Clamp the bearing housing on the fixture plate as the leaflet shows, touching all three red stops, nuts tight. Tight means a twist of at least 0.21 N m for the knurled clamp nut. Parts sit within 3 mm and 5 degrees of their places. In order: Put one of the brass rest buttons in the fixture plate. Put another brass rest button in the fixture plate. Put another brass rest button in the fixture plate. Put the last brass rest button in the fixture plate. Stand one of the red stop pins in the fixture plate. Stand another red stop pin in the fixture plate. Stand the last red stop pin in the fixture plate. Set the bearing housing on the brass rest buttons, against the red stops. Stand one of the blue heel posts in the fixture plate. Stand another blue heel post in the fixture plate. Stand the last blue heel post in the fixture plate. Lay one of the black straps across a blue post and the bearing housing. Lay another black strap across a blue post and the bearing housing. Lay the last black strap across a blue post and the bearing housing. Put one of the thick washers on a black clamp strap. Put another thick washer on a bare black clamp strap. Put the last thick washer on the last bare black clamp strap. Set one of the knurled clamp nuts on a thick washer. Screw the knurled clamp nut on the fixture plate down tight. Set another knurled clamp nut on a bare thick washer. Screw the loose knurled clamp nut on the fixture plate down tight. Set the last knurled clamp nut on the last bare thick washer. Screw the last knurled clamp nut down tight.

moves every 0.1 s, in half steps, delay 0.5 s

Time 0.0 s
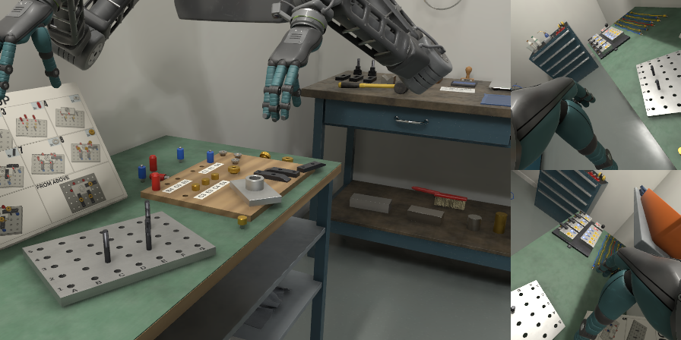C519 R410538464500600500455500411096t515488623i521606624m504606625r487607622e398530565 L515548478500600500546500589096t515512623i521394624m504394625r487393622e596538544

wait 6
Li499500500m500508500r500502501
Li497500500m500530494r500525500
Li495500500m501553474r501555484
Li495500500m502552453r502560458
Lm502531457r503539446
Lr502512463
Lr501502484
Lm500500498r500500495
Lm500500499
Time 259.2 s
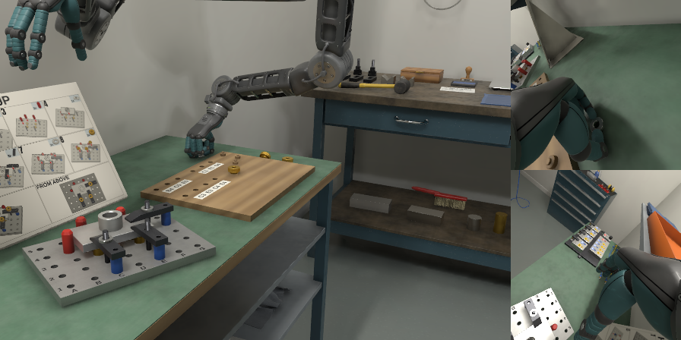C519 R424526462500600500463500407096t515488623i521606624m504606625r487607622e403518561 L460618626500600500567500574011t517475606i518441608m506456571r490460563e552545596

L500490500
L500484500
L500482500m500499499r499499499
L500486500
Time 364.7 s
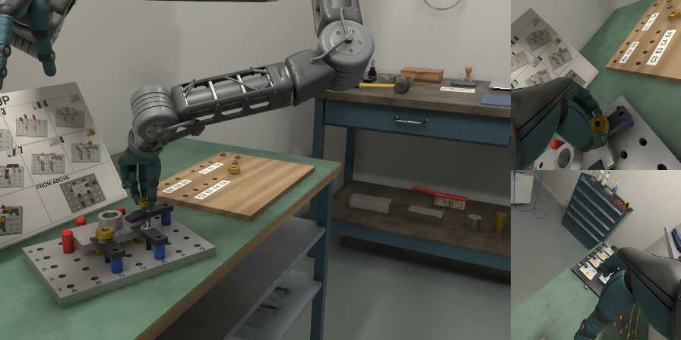C519 R429526417500600500478500403096t515488623i521606624m504606625r487607622e393518512 L448597490500600500544500410025t515473624i523432625m506434624r490460559e542528490

L500498500500608498500t500490498i499507499m500505499
L500496498500568498500t500497500i499502500m500502500
L500498496500516500500t500501500i499499500m500499500r500501501
L500500496498456500500t500504500i500497500m500497500e522504495
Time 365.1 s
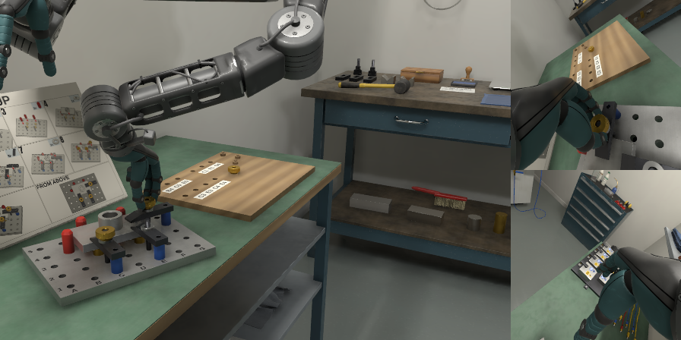C519 R429526417500600500478500403096t515488623i521606624m504606625r487607622e393518512 L448597490499600500464500407024t516473624i523432625m506434625r490458557e520522485

L502500498498410500500t500505499i500496499m500496499
L502500500500388500500t500503500i500497500
L502502500500384500500t500502500m500498500
L500502500500384500500i500501500m500498500r500501504e598528508
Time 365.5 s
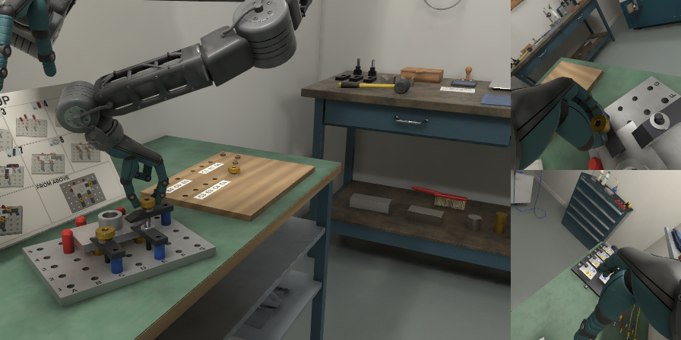C519 R429526417500600500478500403096t515488623i521606624m504606625r487607622e393518512 L448597490500600501417501444025t516473624i523431626m506434626r490457556e507517486

L500500500500384500500t500502501i500501500r500501505
L502500500498384502500r500501506
L502502500498386502500t499496500i500505500m501504500r500500506
L502502502498386502500t500494500
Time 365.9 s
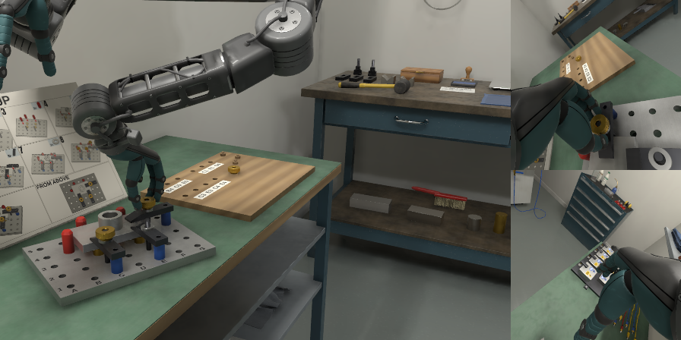C519 R429526417500600500478500402096t515488623i521606624m504606625r487607622e393518512 L448597490500600500465500406034t516477624i523427625m506430625r490458557e515520485

L500502500500392502500i500505500
L500500502500432502500t500498500i500501500m500499500
L498500502500484502500t501493498i500503499m500501499r500500499
L496500500500544500500t502487496i500506498m500504498r500500497
